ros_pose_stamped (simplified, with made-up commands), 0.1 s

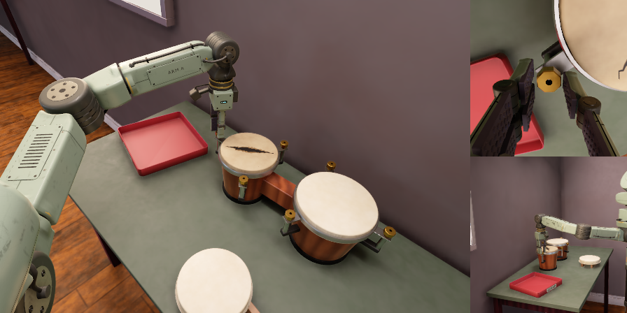R 799 -209 180, 0 0 -100, -94 -35 0, 28. Base. Camera 122 -303 697, 74 4 -68, 12 -99 7
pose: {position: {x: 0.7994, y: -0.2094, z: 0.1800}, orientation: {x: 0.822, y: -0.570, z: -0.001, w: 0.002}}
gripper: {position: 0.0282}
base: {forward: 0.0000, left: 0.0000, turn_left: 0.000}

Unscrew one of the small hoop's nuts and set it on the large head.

pose: {position: {x: 0.7995, y: -0.2094, z: 0.1799}, orientation: {x: 0.809, y: -0.588, z: -0.001, w: 0.002}}
gripper: {position: 0.0195}
base: {forward: -0.0002, left: 0.0000, turn_left: 0.000}
